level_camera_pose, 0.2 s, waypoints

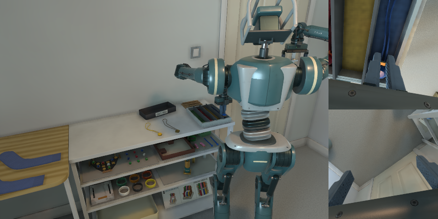R 765 403 1435, 0 100 0, -99 0 11, 110. L 369 735 1479, 0 100 0, 95 0 32, 11. Base. Camera 779, -2 42 91, 100 4 0
R691601609500600500401500511110 L592684620500600500595500532011 B500500500

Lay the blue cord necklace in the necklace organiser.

L593688617500600500595500532000
